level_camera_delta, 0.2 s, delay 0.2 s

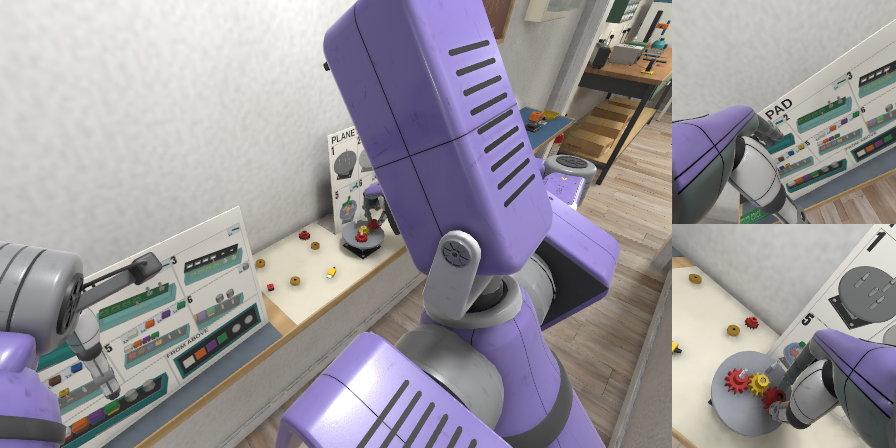R 121 569 772, -1 100 0, -80 0 61, 6, tips 15 32 124, 15 61 126, 7 44 66, -10 42 58. L -276 370 227, 0 100 0, 76 0 -65, 96, tips 15 12 123, 21 -106 124, 4 -106 125, -13 -107 122. Base. Camera 1544, 2 61 80, 100 -3 0

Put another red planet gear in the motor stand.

R500518499500500500494t501506498i501493498m500500500r500500500 L500500500 B500500500
